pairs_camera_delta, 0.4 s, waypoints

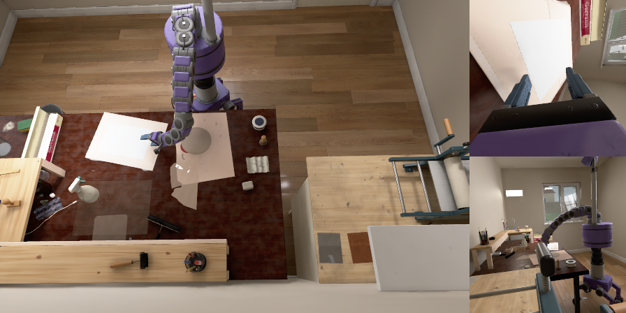R -515 -94 1696, -83 3 56, -52 -41 -75, 70. Base. Camera 1600, -3 -36 -93

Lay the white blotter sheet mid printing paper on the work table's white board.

position x=+38 y=-13 z=-55 rotation rx=+0.1 ry=+0.1 rz=+0.2 grip=+24 | base forward=+0 left=+0 turn_left=+0.0
